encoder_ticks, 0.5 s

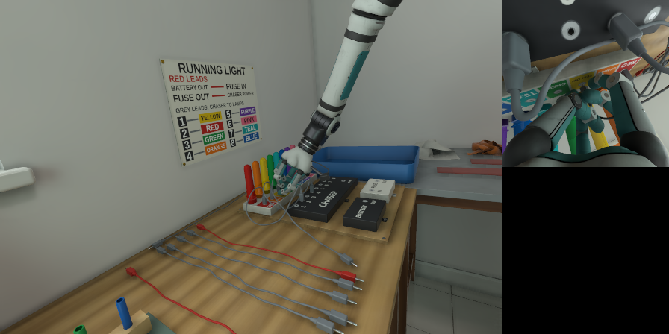R joints 24 48 99 78 31 -124, 689 -139 51, 54 31 -79, 67 41 62, 19, tips 0 28 99, 19 -5 144, 11 -9 117, 0 -10 116, -19 -6 145. Torso joints 659. Base. Camera 308 489 319, 59 -77 -24, -80 -58 -13
2318,2599,3179,2938,2396,633,19,0,28,99,19,-5,144,11,-9,117,0,-10,116,-19,-6,145,659,0,0,2048

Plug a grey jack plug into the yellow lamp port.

2306,2589,3162,2819,2384,754,19,0,28,100,19,-6,147,6,-9,116,9,-12,105,-19,-6,147,659,0,0,2048
